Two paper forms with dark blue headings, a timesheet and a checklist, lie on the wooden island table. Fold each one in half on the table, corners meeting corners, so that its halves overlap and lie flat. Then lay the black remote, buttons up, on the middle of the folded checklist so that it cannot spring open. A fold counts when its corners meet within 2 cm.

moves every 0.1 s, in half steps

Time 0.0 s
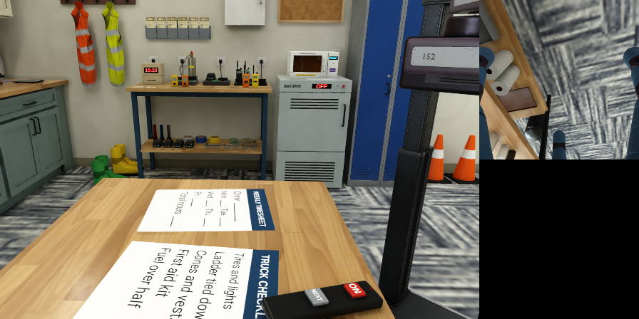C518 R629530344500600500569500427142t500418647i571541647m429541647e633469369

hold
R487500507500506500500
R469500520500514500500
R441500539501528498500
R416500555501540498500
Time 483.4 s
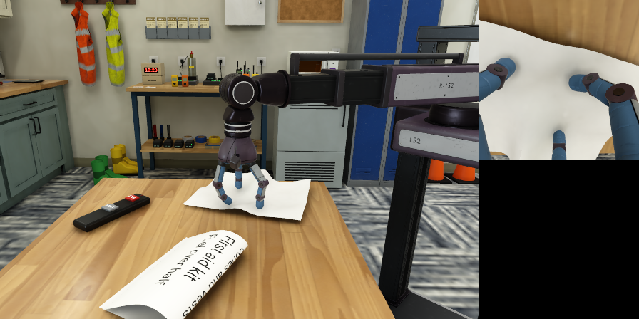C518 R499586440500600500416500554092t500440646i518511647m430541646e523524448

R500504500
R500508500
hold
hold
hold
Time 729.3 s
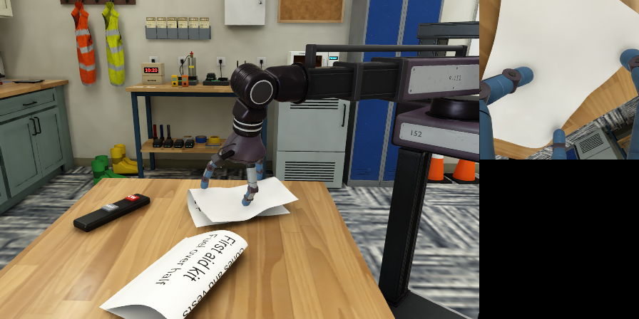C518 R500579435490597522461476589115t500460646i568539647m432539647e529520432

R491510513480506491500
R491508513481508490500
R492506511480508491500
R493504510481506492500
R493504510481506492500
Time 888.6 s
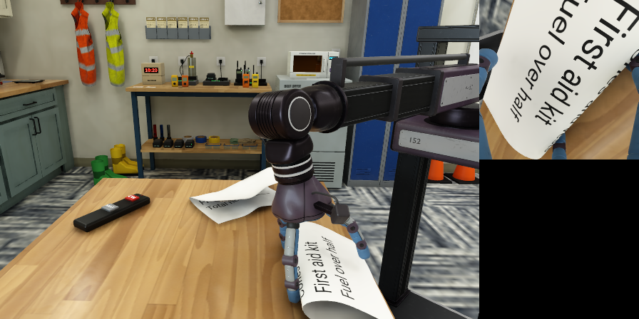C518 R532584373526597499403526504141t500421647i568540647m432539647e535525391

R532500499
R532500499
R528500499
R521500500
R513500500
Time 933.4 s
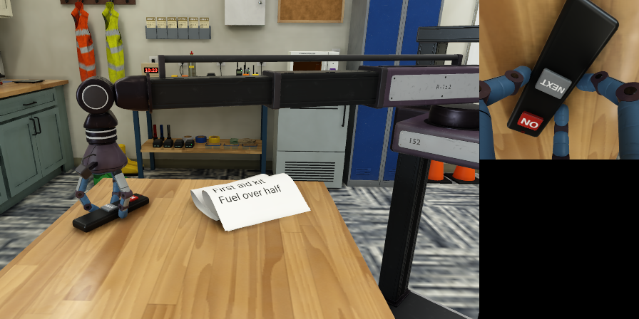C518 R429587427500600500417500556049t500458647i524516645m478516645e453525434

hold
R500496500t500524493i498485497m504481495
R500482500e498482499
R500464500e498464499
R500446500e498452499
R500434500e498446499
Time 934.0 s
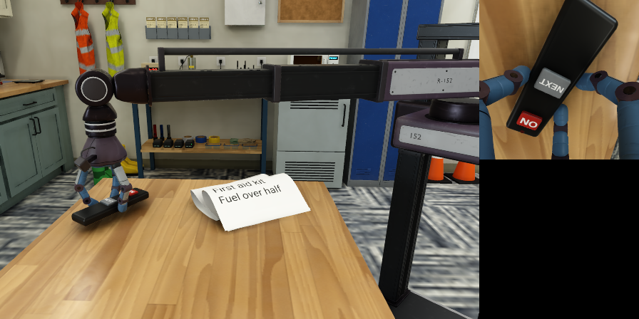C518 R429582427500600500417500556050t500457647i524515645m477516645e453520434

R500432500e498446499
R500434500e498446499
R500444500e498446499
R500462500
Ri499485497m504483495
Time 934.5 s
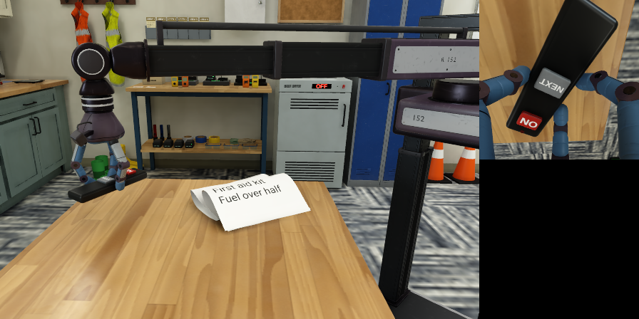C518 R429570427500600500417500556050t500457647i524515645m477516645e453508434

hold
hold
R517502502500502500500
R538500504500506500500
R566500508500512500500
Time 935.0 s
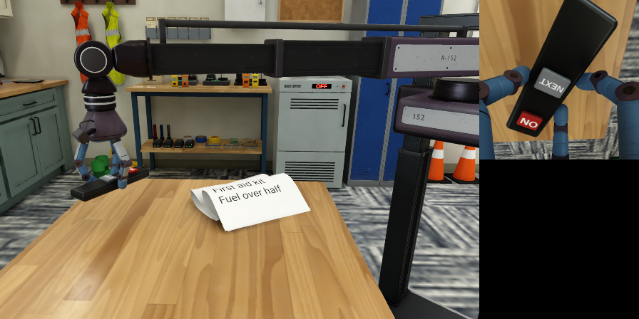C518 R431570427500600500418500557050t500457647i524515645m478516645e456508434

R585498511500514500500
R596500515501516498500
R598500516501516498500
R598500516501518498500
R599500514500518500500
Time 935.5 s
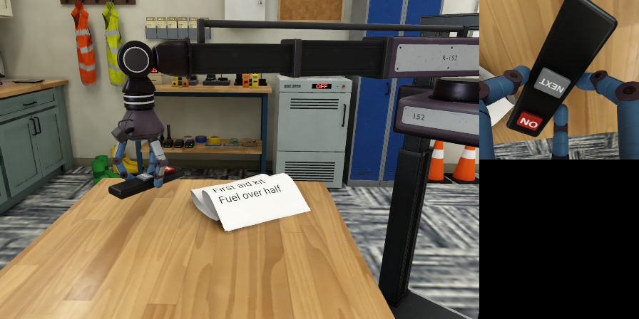C518 R452570430500600500425500566050t500457647i524515645m478516645e476508437

R599500514500518500500
R599500514498518499500
R599500514498516499500
R599500514500516500500
R599500514500516500500
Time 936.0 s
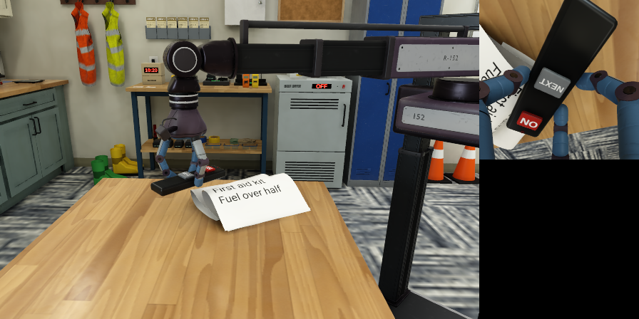C518 R474570432500600500435500576050t500457647i524515645m478516645e498508440

R599500514501518498500
R599500514501518498500
R599500514501518498500
R599500514500516500500
R596500515498516499500
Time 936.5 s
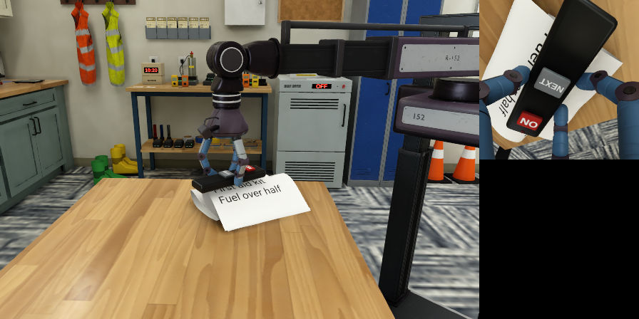C518 R496570435500600500445500584050t500457647i524515645m478516645e519508443

R582500512498514499500
R563500509500512500500
R536500505
hold
hold
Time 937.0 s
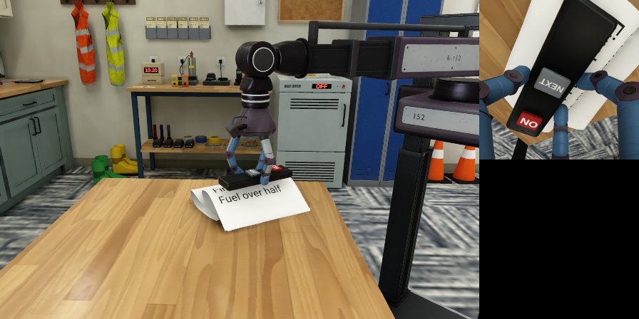C518 R509569437500600500452500588050t500457647i524515645m478516645e532508446

hold
R500502500
R500510500e500512500
R500528500e500528500
R500544500e500542500
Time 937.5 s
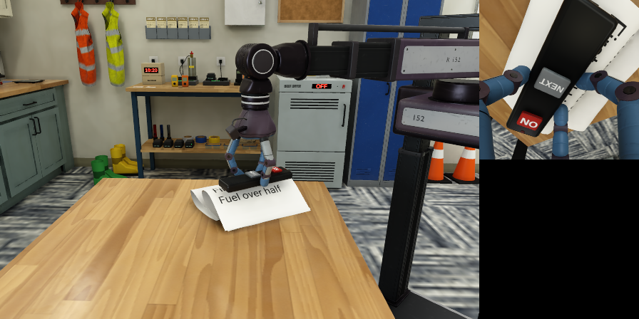C518 R509571437500600500452500588050t500457647i524515645m478516645e532510446

R500554500e500552500
R500550500e500552500
R500536500e500538500
Ri485491492m515488492
hold
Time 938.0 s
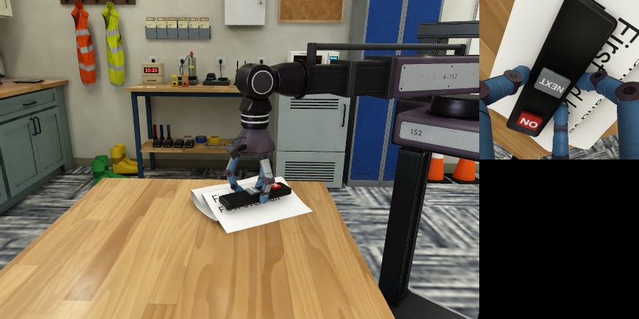C518 R509581437500600500452500588049t500458647i523515645m478516645e532519446

hold
hold
hold
R499500506
R499500511
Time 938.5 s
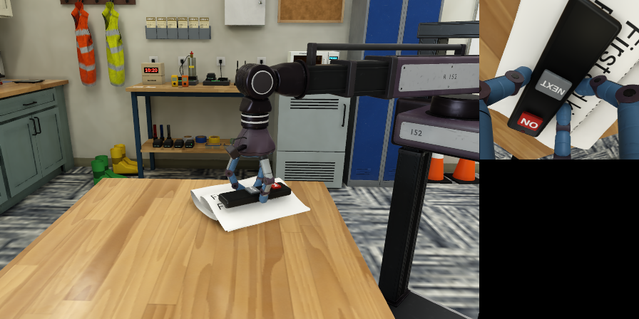C518 R508580437500600500452500588045t500459647i519517643m482517644e532519446

R499500511
R499500506
hold
hold
hold
R500508500e500510500
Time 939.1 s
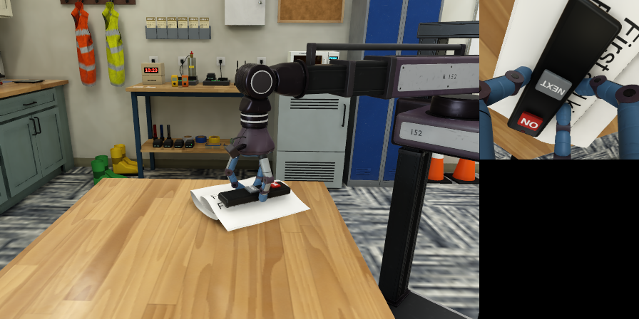C518 R508580438500600500452500588045t500459647i519517643m482517644e532519447

R500520500e500522500
R500528500e500530500
R500524500e500524500
hold
hold
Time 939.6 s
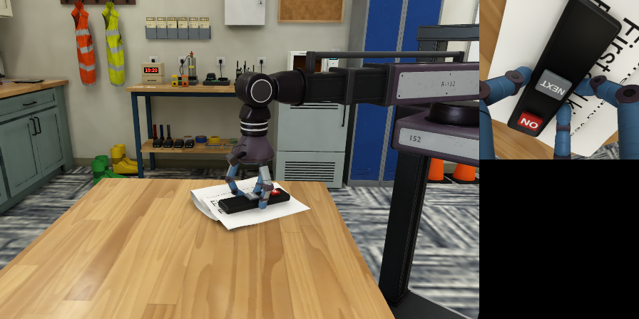C518 R508585438500600500452500588045t500459647i519517643m482517644e532523447

hold
hold
hold
R500502500
R500504500
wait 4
R500502500
hold
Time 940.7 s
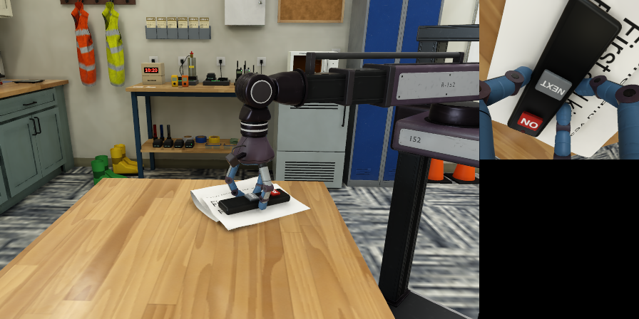C518 R508585438500600500452500588045t500459647i519517643m482517644e532524447

R500504500
hold
hold
hold
hold
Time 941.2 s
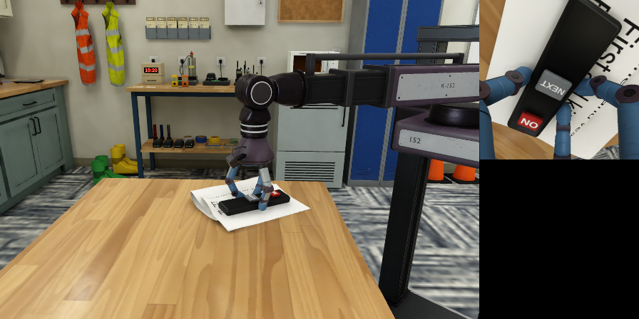C518 R508586438500600500452500588045t500459647i518517643m482517644e532524447

hold
R500502500
hold
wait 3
R500502500
R500504500
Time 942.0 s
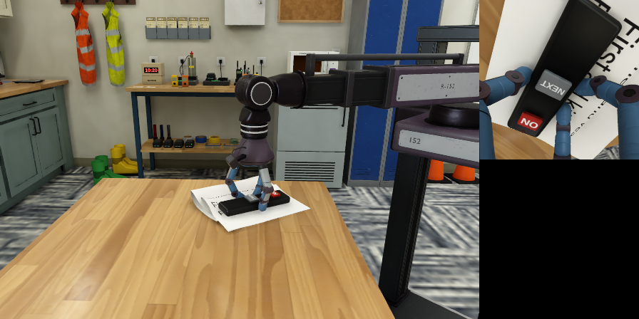C518 R508586438500600500452500588045t500459647i518517643m482517644e532525447

hold
hold
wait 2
R500502500t500517496i493492497m508491496
Rt500505499i498498499m502497499
Rt500499500i501500500m499500500
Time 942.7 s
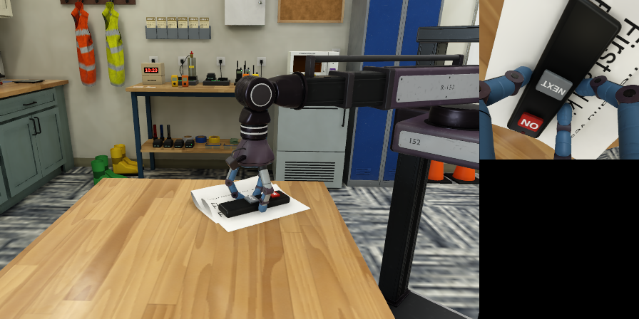C518 R508587438500600500452500588046t500459647i519518643m482518644e532525447

Rt500498500i501500500m498500500
Rt500498500i502500500m498500500
Rt500498500i503501500m497501500
Rt500495500i510504501m490503501
Rt500493500i516505503m482505502
Rt500496500i515503503m484503502
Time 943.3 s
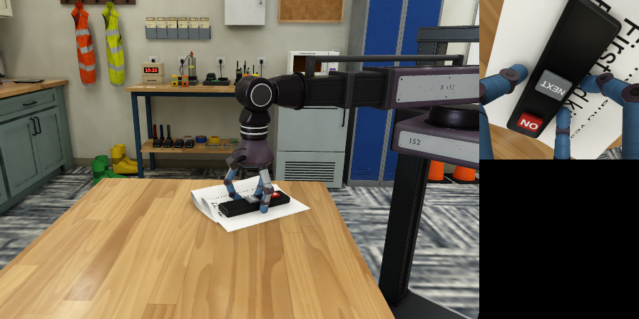C518 R508587438500600500452500588062t500452647i528521644m472521645e532525447

Rt500501500m489502502
Rt500504500i506500501m495500501
Rt500504500i505500501m497500501
Ri505501501
Ri505501501m497500501
Ri505501501
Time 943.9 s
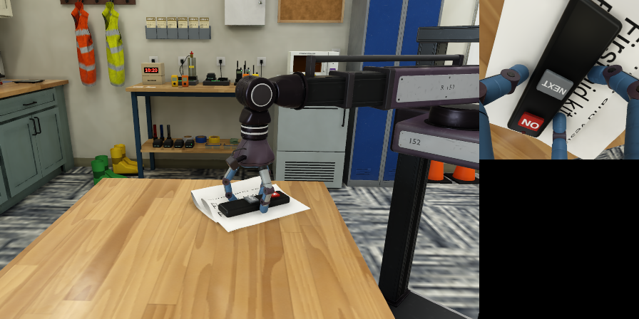C518 R508587439500600500452500588073t500455647i537522646m462522647e532525447

Ri505501501
Ri505502501m497500500
Ri506502501
R498498499
R498490499e499490502
R498476499e499476502
R500460500m501500500e499460502
R500444500i498500499e499450502
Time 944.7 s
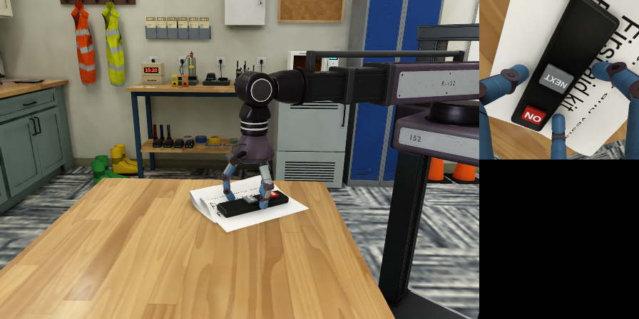C518 R508583438500600500452500588078t500455647i543523647m460522647e532522447

R500432500i496499499e499446502
R500430500e499446502
R500432500e500446500
R500432500e500446500
R500434500e500446500
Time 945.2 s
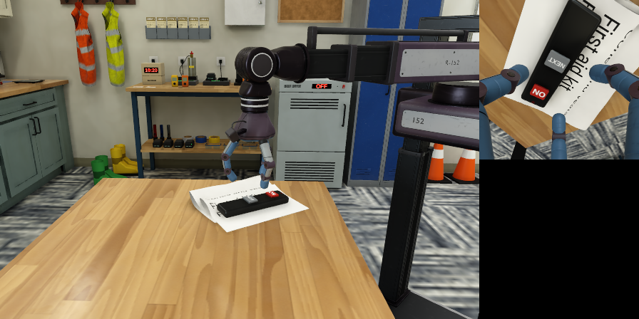C518 R508571438500600500452500588075t500455647i539523646m460522647e532509447

R500432500e500446500
R500438500e500446500
R500448500e500448500
hold
R500486500
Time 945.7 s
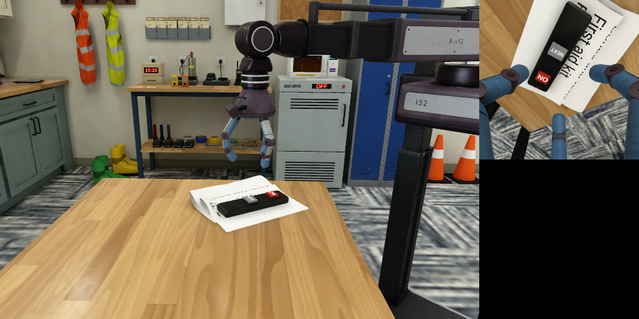C518 R508559438500600500452500588075t500455647i539523646m460522647e532498447

hold
hold
R515500490t500496500i504502500m496502500
R530500477t500490500i509505500m492505500
R555500461t500485500i513508500m487508500
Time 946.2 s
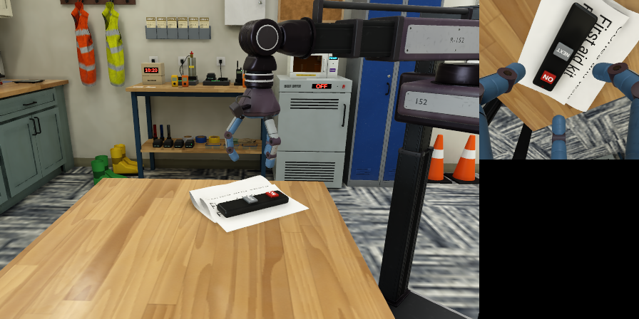C518 R511559436500600500452500588087t500448647i544526647m456525647e534498446

R569500451t500483500i515509500m485509500
R578500442t500483500i516509500m484509500
R581500441t500482500i516509500m484509500
R582500439t500483500i515509500m485509500
R581500441t500490500
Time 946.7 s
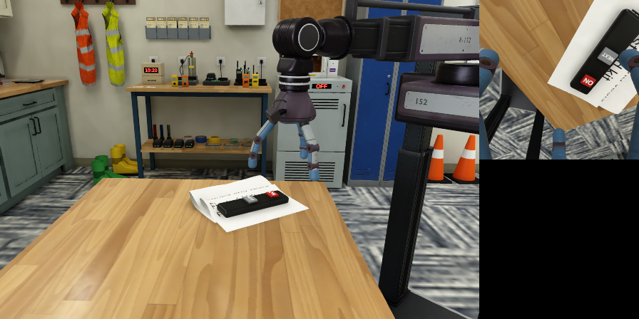C518 R529559423500600500452500588142t500420647i569540647m431540647e549498436

R582500439t500495500
R580500443
R569500451
R551500464
R529500479
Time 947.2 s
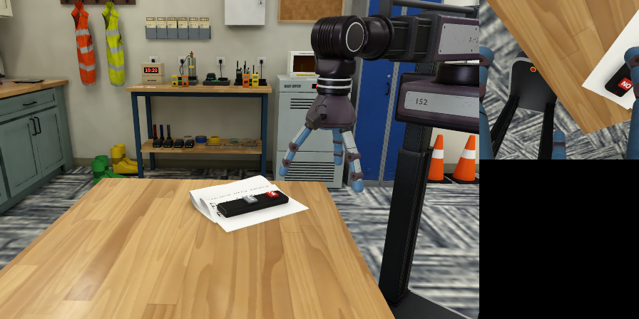C518 R543559412500600500452500588142t500417647i571541647m429541647e563498427

R512500490
hold
hold
hold
R500490500e501490503
R500474500e502474501
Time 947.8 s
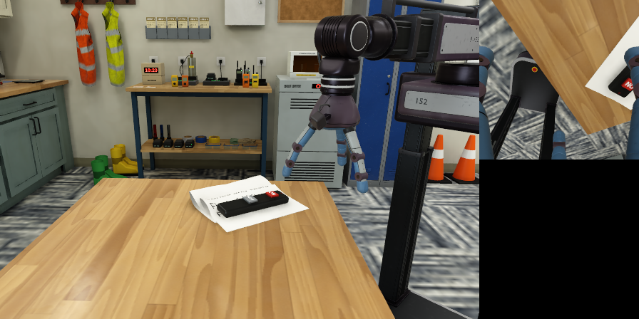C518 R544559411500600500452500588142t500418647i571541647m429541647e564497426

R500454500e502458501
R500440500e502448501
R500436500e502446501
R500440500e502446501
R500450500e502450501
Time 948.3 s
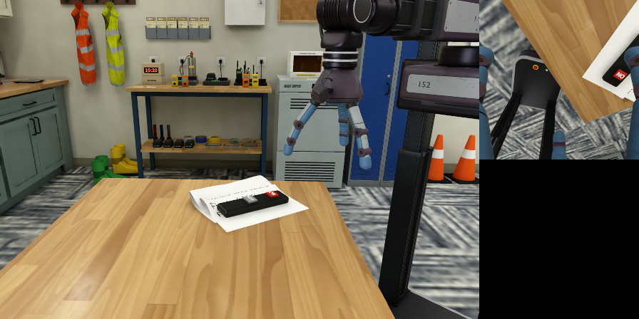C518 R544547411500600500452500588142t500418647i571541647m429541647e564487426

hold
hold
hold
hold
hold
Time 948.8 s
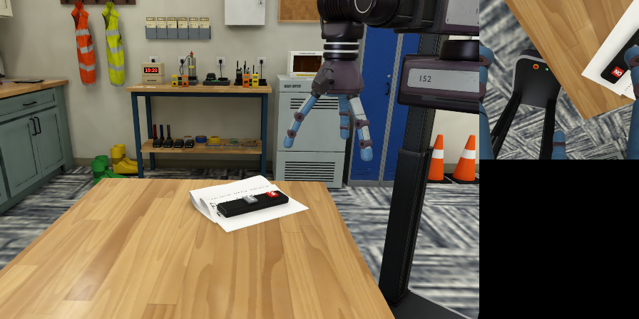C518 R544544411500600500452500588142t500418647i571541647m429541647e564483426

hold
hold
hold
hold
hold
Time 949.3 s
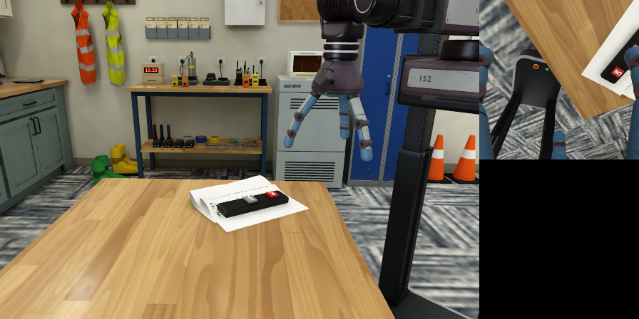C518 R544544411500600500452500588142t500418647i571541647m429541647e564483426

done
